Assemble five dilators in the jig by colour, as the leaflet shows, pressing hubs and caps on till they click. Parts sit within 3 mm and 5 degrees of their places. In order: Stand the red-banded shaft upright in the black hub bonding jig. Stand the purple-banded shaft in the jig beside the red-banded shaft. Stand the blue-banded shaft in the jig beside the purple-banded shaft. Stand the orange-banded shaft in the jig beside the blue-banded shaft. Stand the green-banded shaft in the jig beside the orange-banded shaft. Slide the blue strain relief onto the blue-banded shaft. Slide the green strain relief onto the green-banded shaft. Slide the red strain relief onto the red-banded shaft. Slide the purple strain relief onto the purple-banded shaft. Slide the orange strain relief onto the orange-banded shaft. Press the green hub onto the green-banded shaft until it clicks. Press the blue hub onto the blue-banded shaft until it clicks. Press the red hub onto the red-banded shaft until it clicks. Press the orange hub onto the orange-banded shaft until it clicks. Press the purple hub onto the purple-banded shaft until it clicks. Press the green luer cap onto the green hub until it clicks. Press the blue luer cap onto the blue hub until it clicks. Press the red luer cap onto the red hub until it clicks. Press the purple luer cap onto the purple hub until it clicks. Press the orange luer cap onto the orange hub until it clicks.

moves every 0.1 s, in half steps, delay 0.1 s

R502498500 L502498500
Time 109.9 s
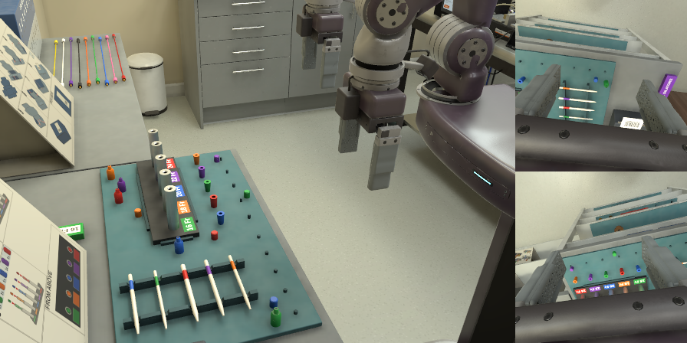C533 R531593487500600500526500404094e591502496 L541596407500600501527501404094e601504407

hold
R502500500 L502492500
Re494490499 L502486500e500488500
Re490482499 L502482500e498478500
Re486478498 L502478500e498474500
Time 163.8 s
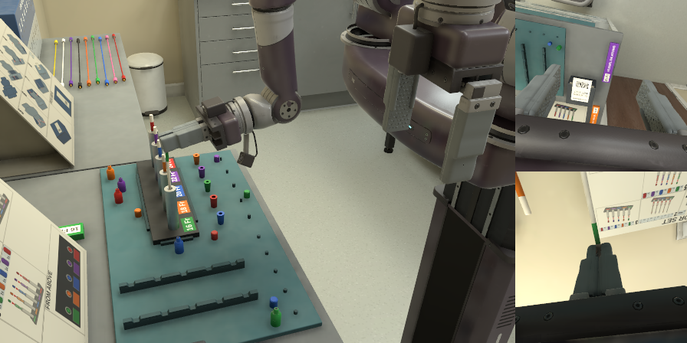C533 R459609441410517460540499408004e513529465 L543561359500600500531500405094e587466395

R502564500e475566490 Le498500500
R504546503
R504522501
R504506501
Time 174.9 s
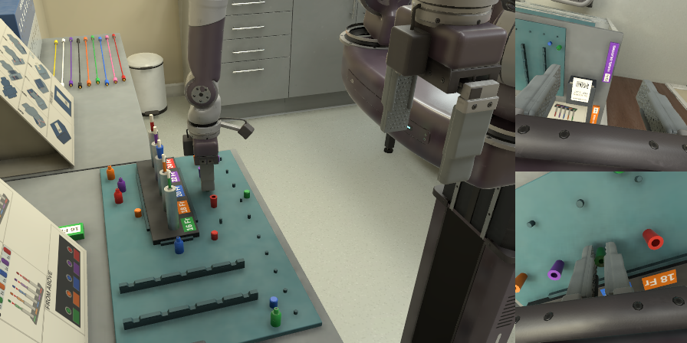C533 R475654478501600500513500401014e491529480 L542561359500600500531500405094e587466395

R494418475500494500500
R487414455500492500500
R478418438500492500500
R474424425500492498500
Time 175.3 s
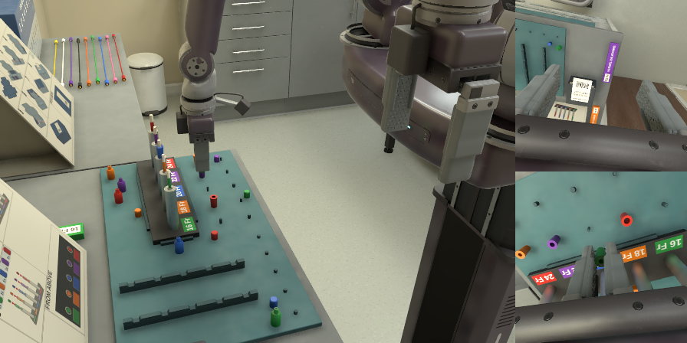C533 R472637471499600500518500402014e496516476 L543561359500600500531500405094e587466395

R472428421500492498500
R472430421498492500500
R470428420498492500500
R472432424498492500500
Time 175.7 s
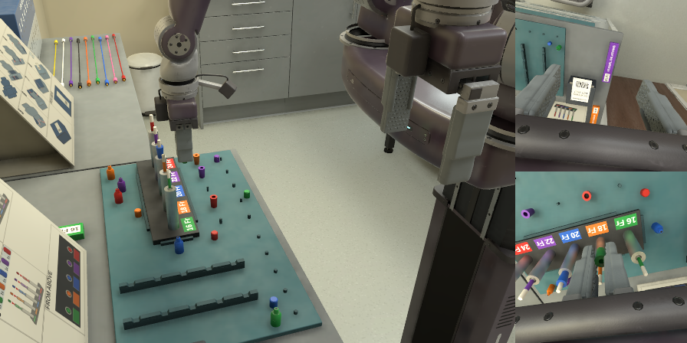C533 R466622454500600500524500403014e501506467 L542561358500600500531500405094e587466395

R478458438498492500500
R485486455500492500500
R492498476500496500500
hold
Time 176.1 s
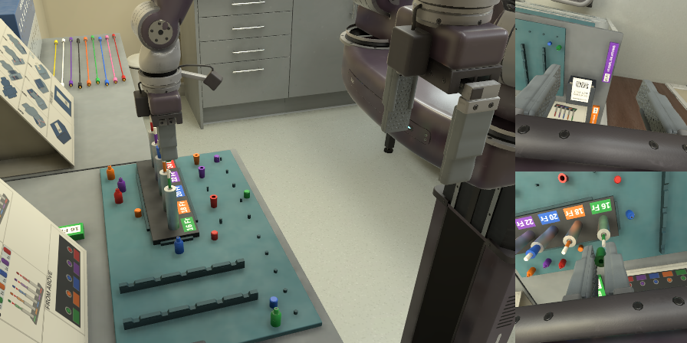C533 R461615442500600501530501404014e503503461 L542561358500600500531500405094e587466395

hold
R504498503
hold
hold
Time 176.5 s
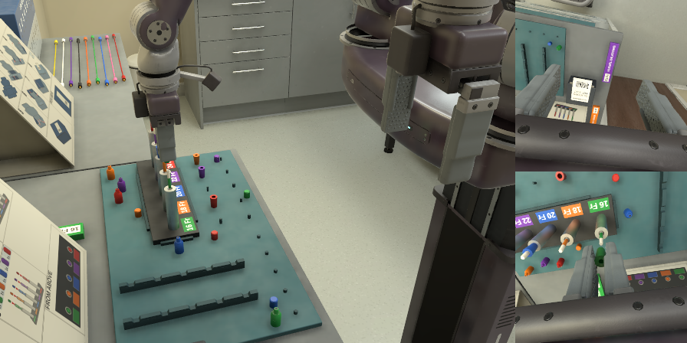C533 R461614442500600500530500404014e503504460 L543561359500600500531500405094e587466395

R502512500
R504524501
R504526501
R502522502
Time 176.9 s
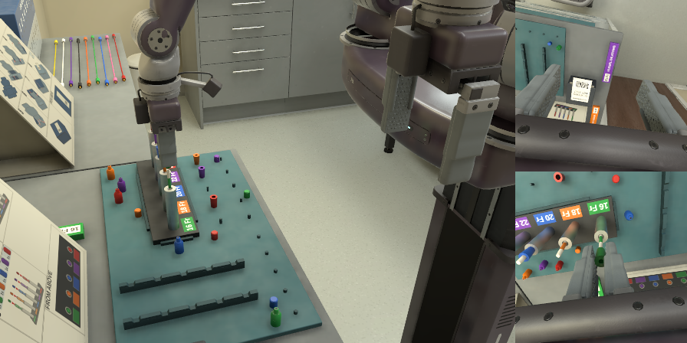C533 R462618442500600500529500404014e502506460 L542561358500600500531500405094e587466395

R502512502
hold
hold
R502520500
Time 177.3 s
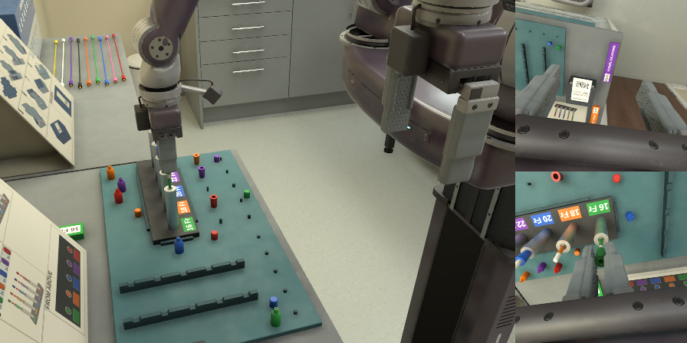C533 R461620442500600500529500404014e501508459 L542561359500600500531500405094e587466395

R502542500
R502542500
R502528500
R502512500
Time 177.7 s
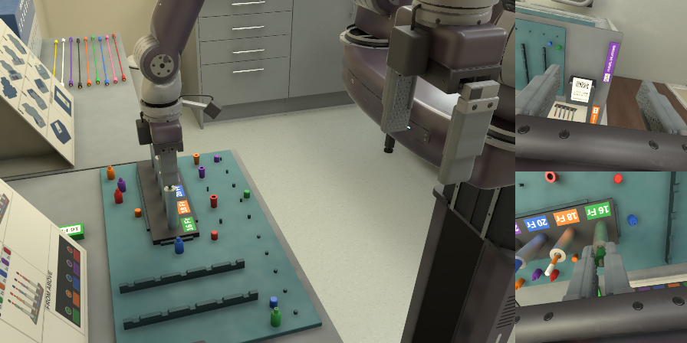C533 R461628442500600500529500404014e498513458 L542561358500600500531500405094e587466395

hold
R502498502
hold
hold
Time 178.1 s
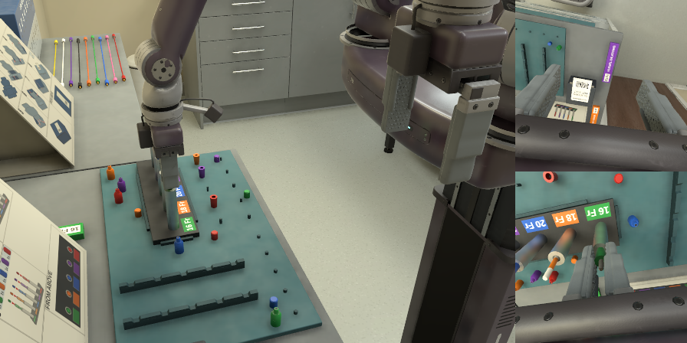C533 R462629442500600500530500404014e498514458 L543561359500600500531500405094e587466395

hold
R502498500500500500516
hold
hold
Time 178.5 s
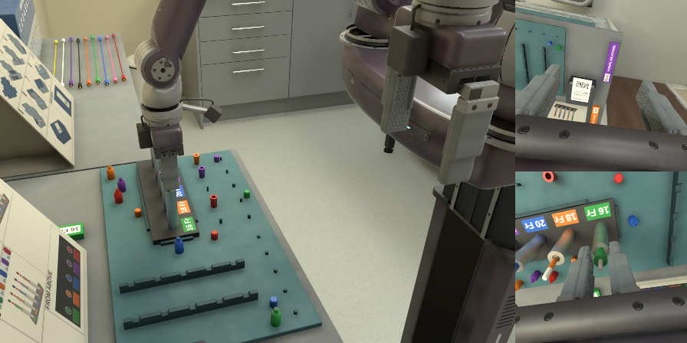C533 R462629442500600500529500404030e498514458 L542561359500600500531500405094e587466395

hold
R505480505
R509446510
R524450528
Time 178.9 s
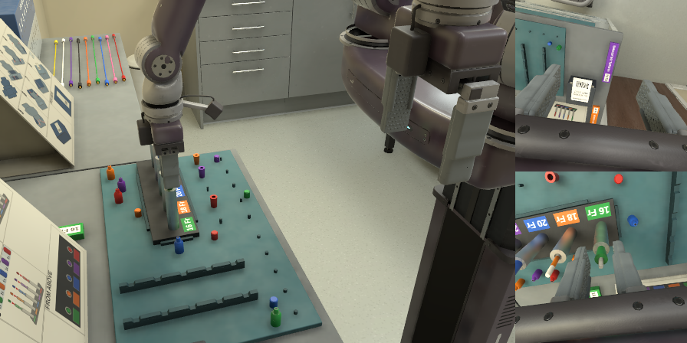C533 R462626442500600500530500404030e498513458 L542561358500600500531500405094e587466395

R546492554
R560532569
R557554570500498498500
R551568563
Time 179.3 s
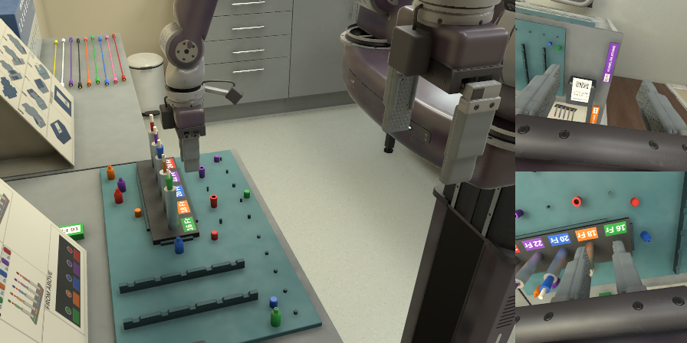C533 R471626454500600500530500405030e502506464 L543561359500600500531500405094e587466395

R542580551
R531584535
R517576517
R509554508
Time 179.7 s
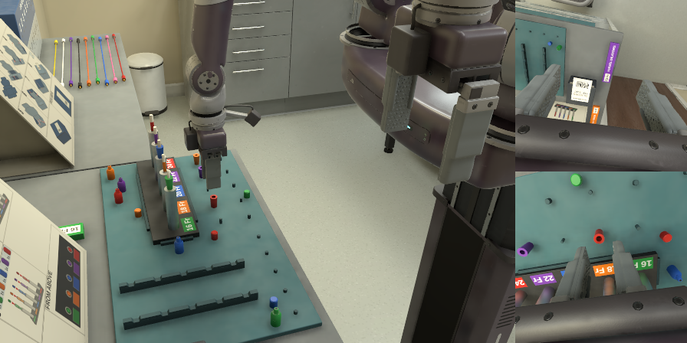C533 R479644463501600500530500405030e497517468 L542561359500600500531500405094e587466395

R504524503500500502500
hold
hold
hold
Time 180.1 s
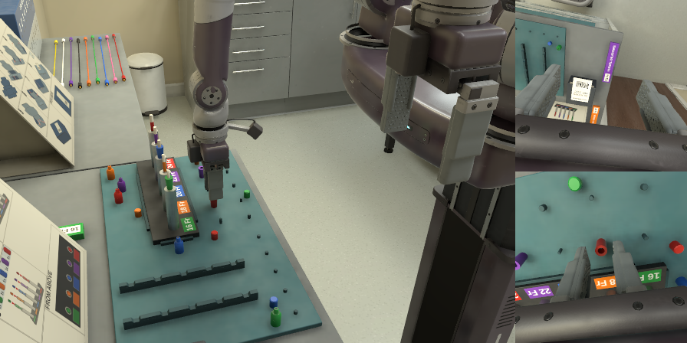C533 R479649464500600500530500405030e495524468 L542561359500600500531500405094e587466395

R500512500
R500524500
R502526500
R502524500
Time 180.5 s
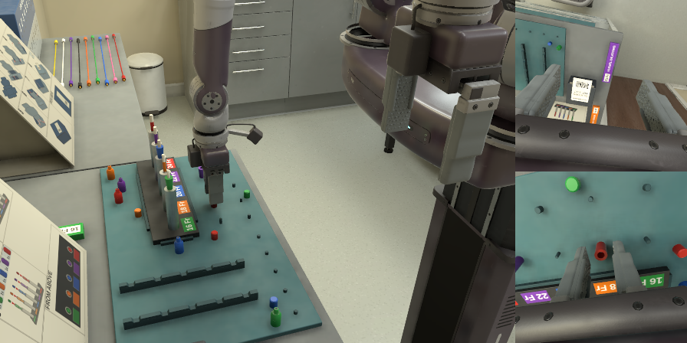C533 R479653464500600500530500405030e494526468 L542561359500600500531500405094e587466395

hold
R502502500
hold
hold
R502498500500500500470
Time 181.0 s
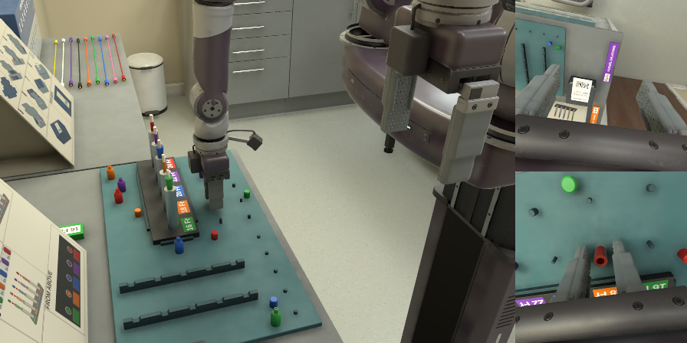C533 R479655464500600500530500405030e493529468 L542561359500600500531500405094e587466395

hold
hold
hold
R502480502
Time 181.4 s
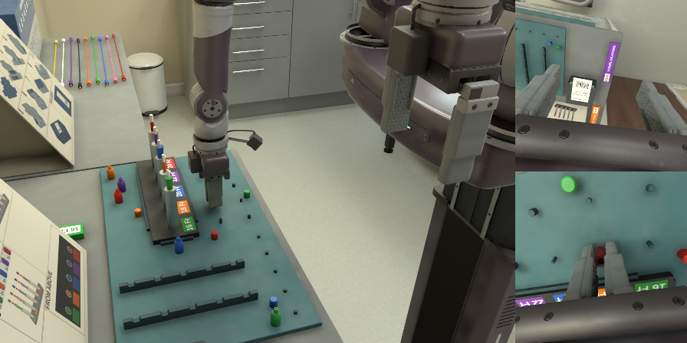C533 R479655464500600500530500405014e493529468 L542561359500600500531500405094e587466395

R502450502500502500500
R497422508500504500500
R487406516500506500500
R471408532500508500500
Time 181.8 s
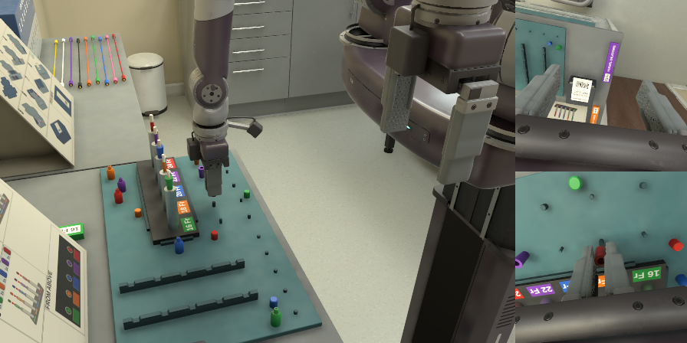C533 R479646464500600500529500404014e496520469 L542561359500600500531500405094e587466395

R452420549500510498500
R439436561500510498500
R430446570502508498500
R428452571502508500500
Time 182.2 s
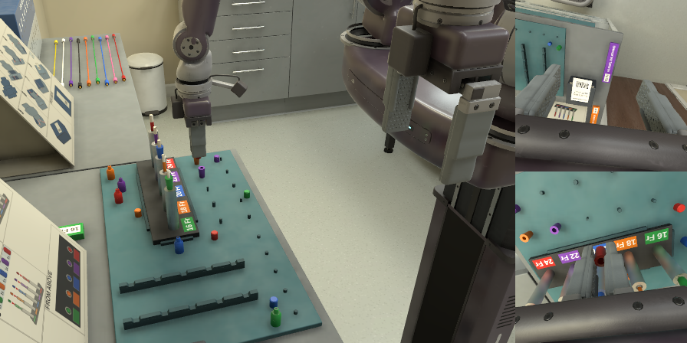C533 R471630472500600499524499403014e499508478 L543561359500600500531500405094e587466395

R430452572502508500500
R430450572502508500500
R430450572502508500500
R437464561502508502500
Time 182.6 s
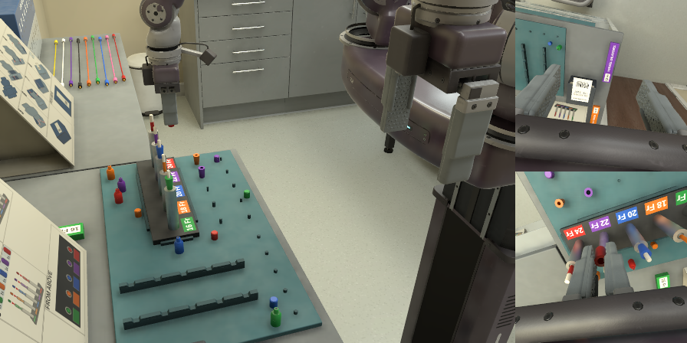C533 R454618489501600500517499401014e496505487 L542561359500600500531500405094e587466395

R454488547502506502500
R471504530500504500500
hold
R500500502
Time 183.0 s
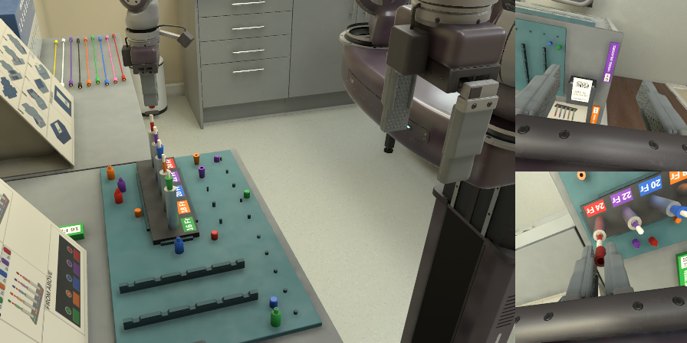C533 R443615499501600500513500401014e493509493 L542561359500600500531500405094e587466395

hold
hold
hold
R500512498
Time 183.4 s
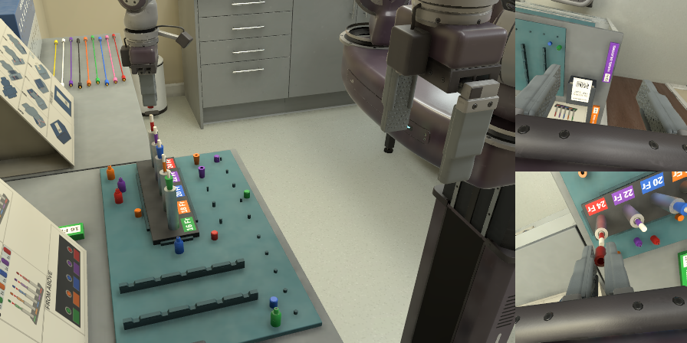C533 R443615499501600500512500401014e493509493 L543561359500600500531500405094e587466395

R500524498
R502526498
R502520498
R504510499
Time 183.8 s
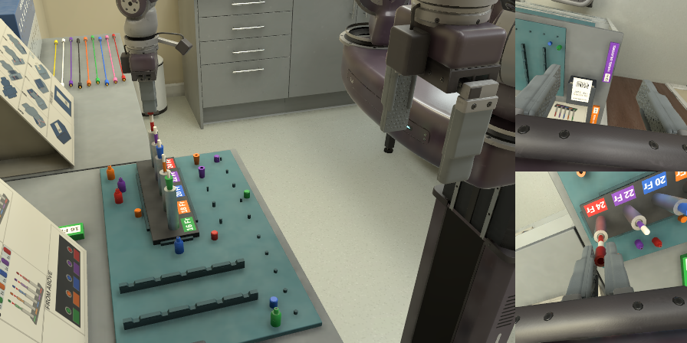C533 R442619499501600500512500401014e491512493 L542561359500600500531500405094e587466395

hold
R502498500
R502498500
R502502500
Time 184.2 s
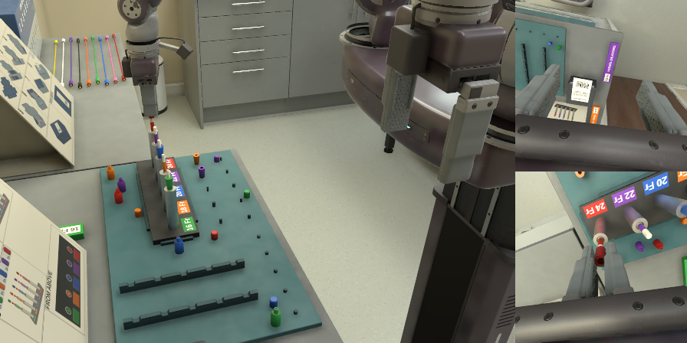C533 R443621499501600500512500401014e491513493 L542561359500600500531500405094e587466395

R502520500
R502538500
R502540500
R502528500
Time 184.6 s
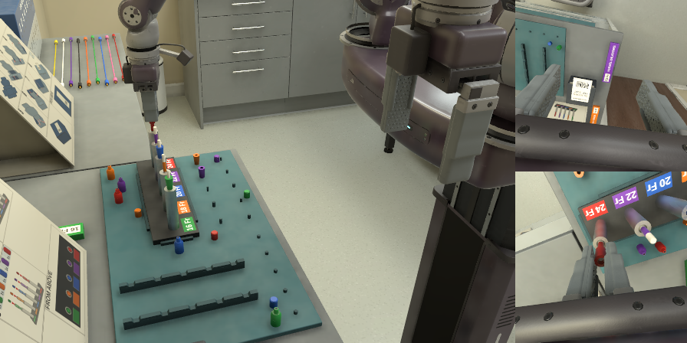C533 R443625499501600500512500401014e489517493 L542561359500600500531500405094e587466395

R502512500
hold
hold
R502498498
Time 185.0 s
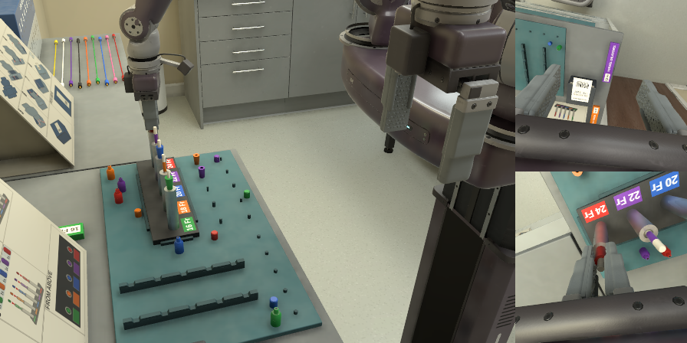C533 R443629499501600500512500401014e488519494 L542561359500600500531500405094e587466395

hold
hold
R502498500500500502516
hold
hold
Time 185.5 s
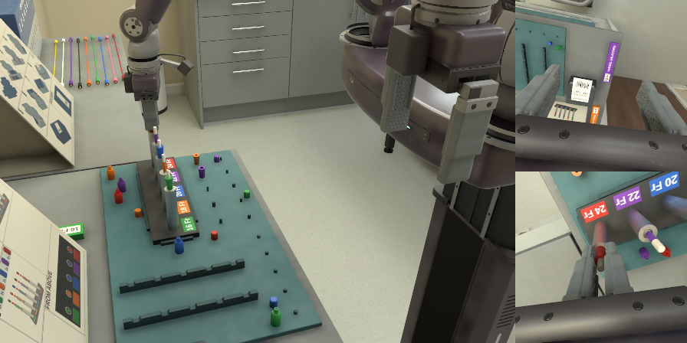C533 R442629499500600500512500401019e488519494 L542561359500600500531500405094e587466395

hold
R512488498
R527470496
R550470492
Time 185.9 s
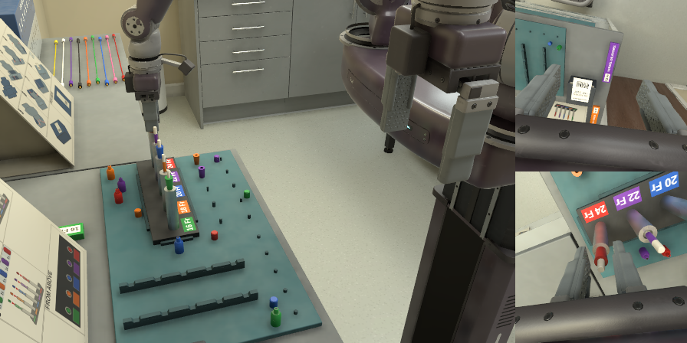C533 R443628499500600500512500401030e489518494 L542561359500600500531500405094e587466395

R575492488
R588522484500498498500
R578546480
R564564480
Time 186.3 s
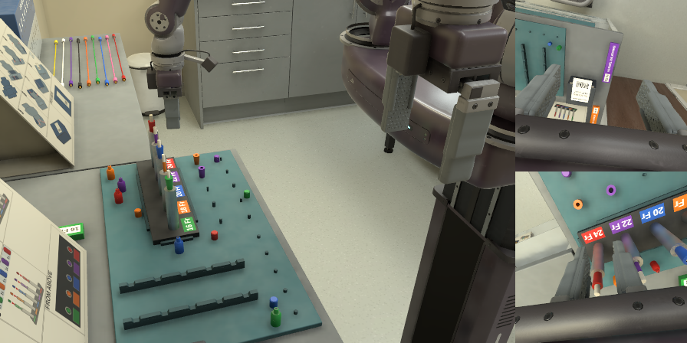C533 R457627497500600500513500401030e495511492 L543561359500600500531500405094e587466395

R552576482
R539576486
R524566492
R513544496
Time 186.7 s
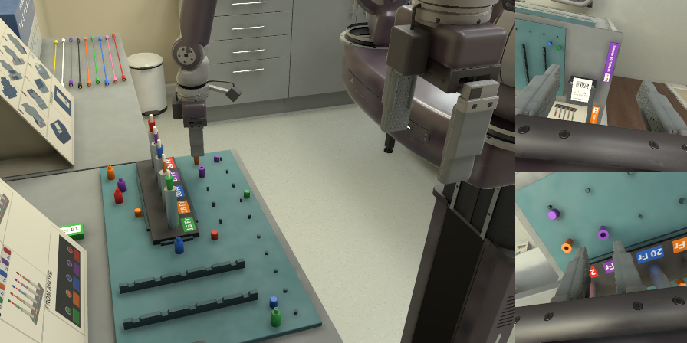C533 R468643493501600500513500401030e493520491 L542561359500600500531500405094e587466395

R507520497
hold
hold
hold
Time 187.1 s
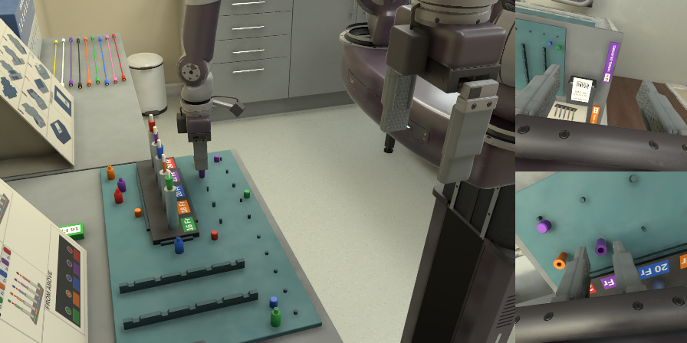C533 R470649492501600500513500401030e491525491 L542561359500600500531500405094e587466395

R502510500
R502524500
R502528500
R502522500
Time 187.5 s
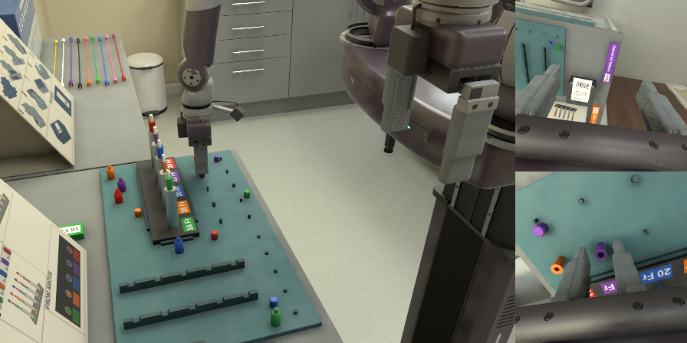C533 R470653492501600500513500401030e490528491 L542561359500600500531500405094e587466395

R502512500
hold
hold
hold
R502498500500500500470
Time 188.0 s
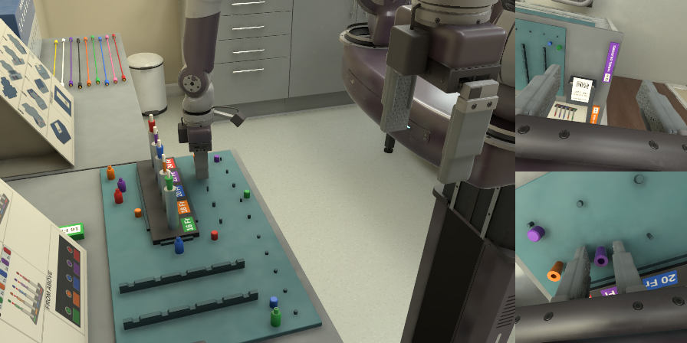C533 R470655492501600500513500401030e490531491 L542561359500600500531500405094e587466395

hold
hold
hold
R502484500
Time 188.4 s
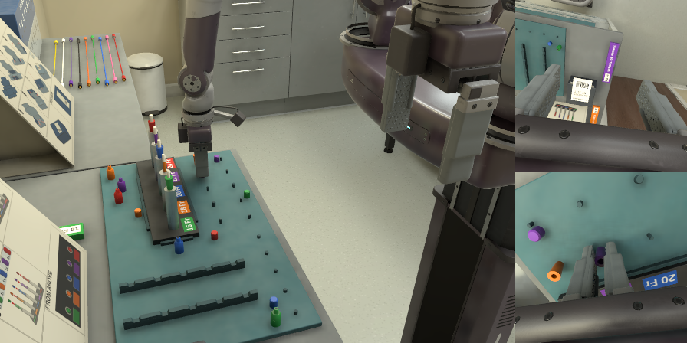C533 R470655492501600500513500401014e490531491 L542561359500600500531500405094e587466395

R502458500
R498432498
R494416497
R485410493
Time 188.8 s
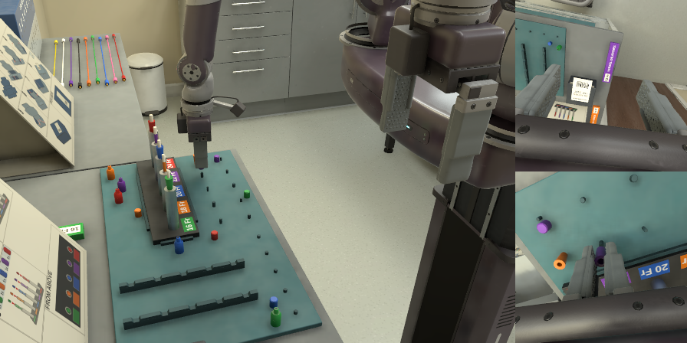C533 R469647492500600500513500401014e492523491 L542561359500600500531500405094e587466395

R471412489
R458418485
R446424483
R440428480500502500500
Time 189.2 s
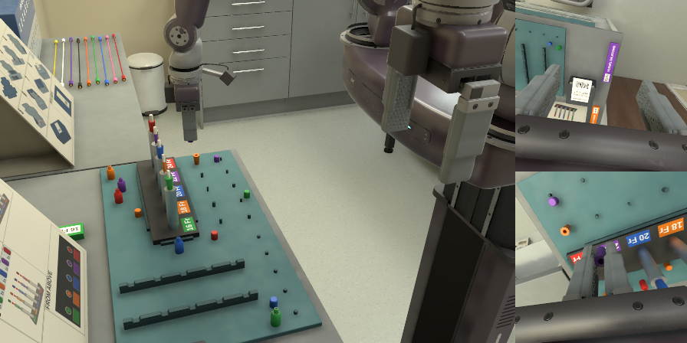C533 R463629490500600500513500401014e496509488 L543561359500600500531500405094e587466395

R438430480
R446448483
R460478487
R477498492
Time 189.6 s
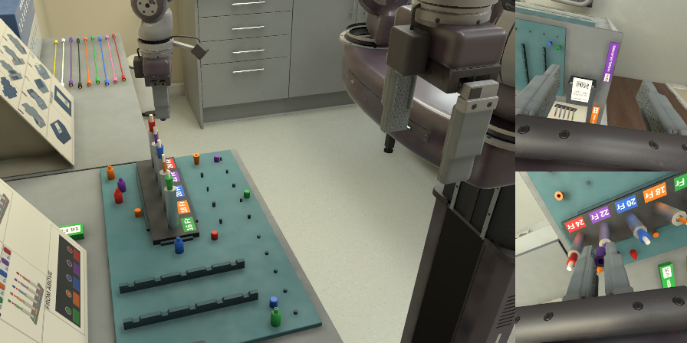C533 R451615486500600500512500401014e496504486 L542561359500600500531500405094e587466395

R490502496
hold
hold
hold
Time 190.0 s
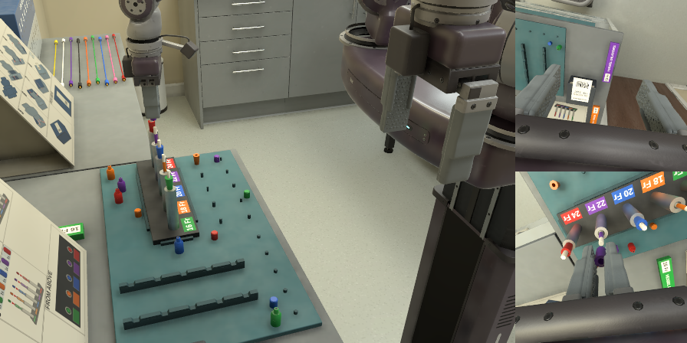C533 R447615485500600500512500401014e495506485 L542561359500600500531500405094e587466395

hold
R502512500
R504524501
R504526501
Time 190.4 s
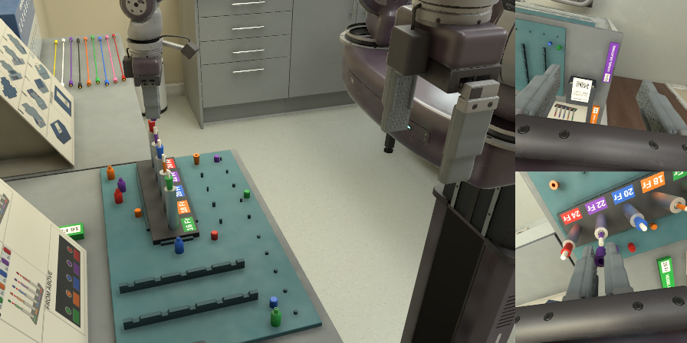C533 R447615485500600500512500401014e494507485 L542561359500600500531500405094e587466395

R502520500
R502510500
R504502499
hold
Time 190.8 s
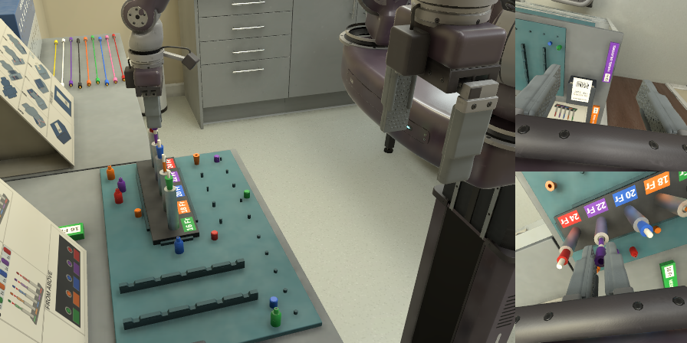C533 R447621485500600500512500401014e493510485 L542561359500600500531500405094e587466395

hold
R502522500
R502542500
R500540500
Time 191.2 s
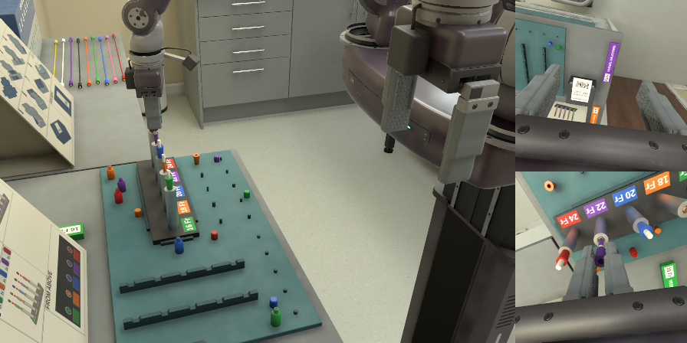C533 R447622485500600500512500401014e492511485 L543561359500600500531500405094e587466395

R500528500
hold
R504502501
hold
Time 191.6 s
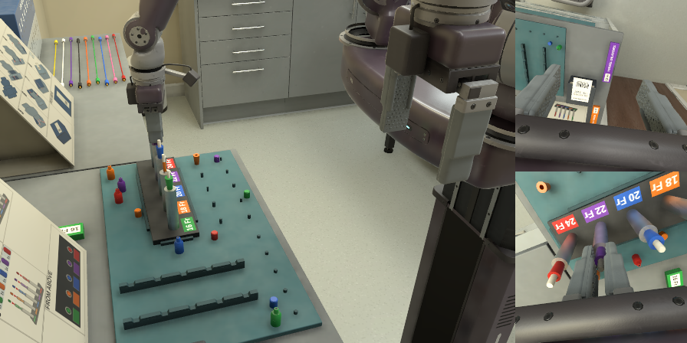C533 R447629485500600500512500401014e490516485 L542561359500600500531500405094e587466395

hold
R502498500500500500516
hold
hold
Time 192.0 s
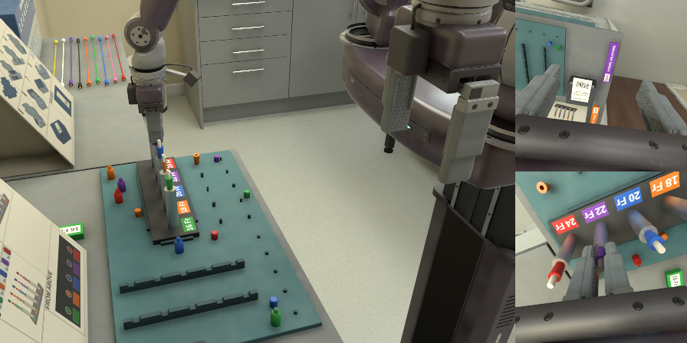C533 R447629485500600500512500401026e490516485 L542561359500600500531500405094e587466395

hold
R502492500
R506468503
R511444510
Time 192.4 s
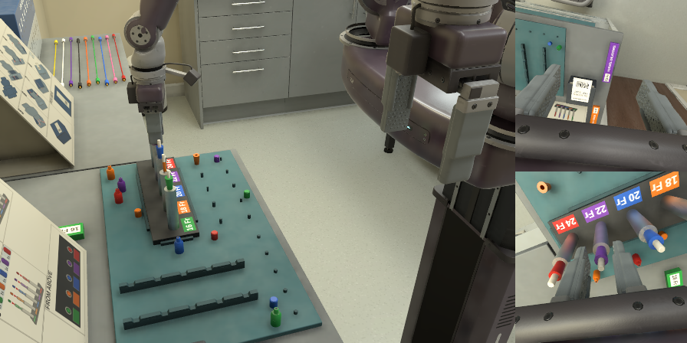C533 R448628485500600500512500401030e490516485 L542561359500600500531500405094e587466395

R529452533
R548478554
R556508566
R556532568500498498500
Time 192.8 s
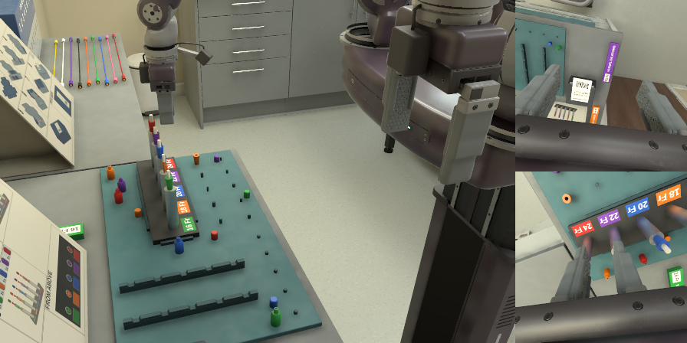C533 R454621493500600500512500401030e495507489 L543561359500600500531500405094e587466395

R549552559
R543566548
R529578531
R517586517
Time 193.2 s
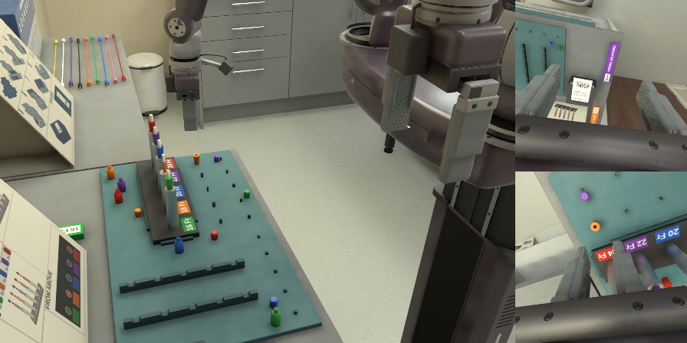C533 R464633505501600499513499401030e496512498 L542561359500600500531500405094e587466395

R507578507
R502560502
R502534500
R502512498
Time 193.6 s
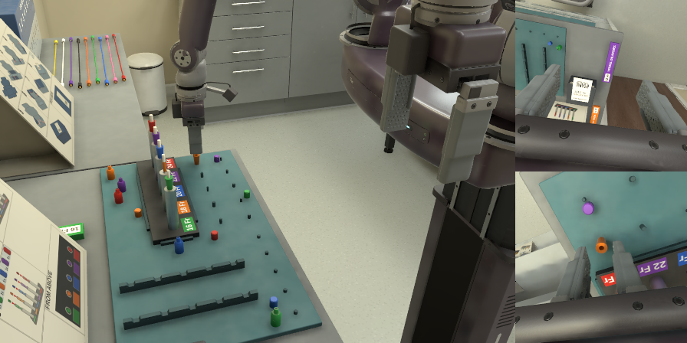C533 R465649507501600500513500401030e491525501 L542561359500600500531500405094e587466395

hold
hold
R502510498
R502522498
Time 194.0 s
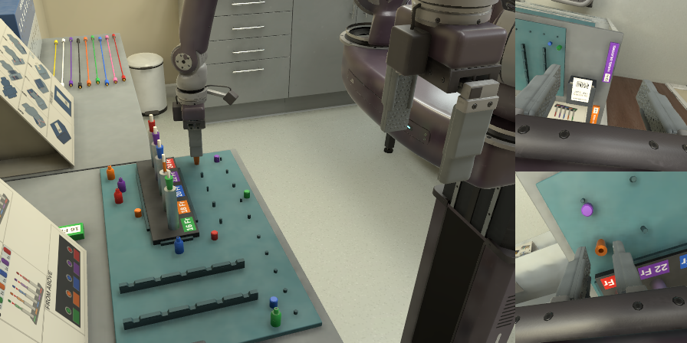C533 R465649507500600500513500401030e491527501 L542561359500600500531500405094e587466395

R502526500
R502524500
R502514500
hold
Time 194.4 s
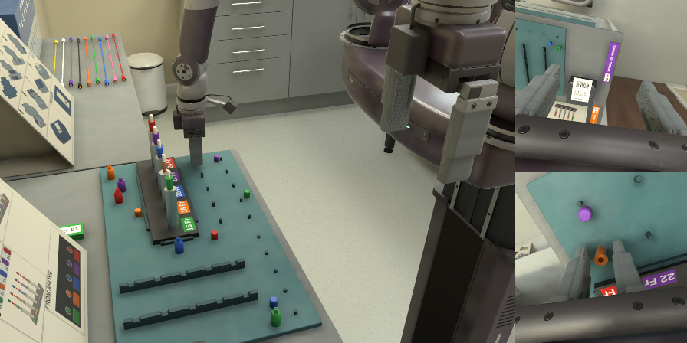C533 R465655507501600500513500401030e490532501 L542561359500600500531500405094e587466395

hold
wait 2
R502498500500500500470
hold
hold
